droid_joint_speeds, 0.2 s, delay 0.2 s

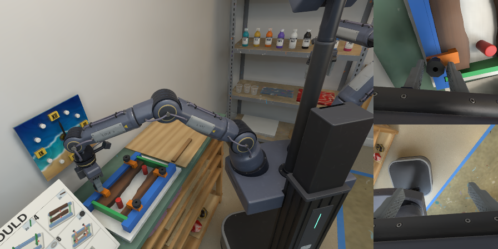R joints -19 -11 -16 100 -23 92 3, 312 -316 1136, 0 0 -100, 0 -100 0, 110. L joints 94 34 3 48 -1 78 -150, 42 781 951, 0 0 -100, -85 -52 0, 39. Torso joints 495. Base. Camera -590 507 1591, 82 -12 -56, -20 -98 -7

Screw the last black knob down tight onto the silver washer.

[0.00, 0.00, 0.00, 0.00, 0.00, 0.00, 0.00, 0.00, -0.15, 0.01, -0.33, 0.01, 0.23, 0.00, 1.86, 0.65, 0.000, 0.000, 0.000, 0.00]
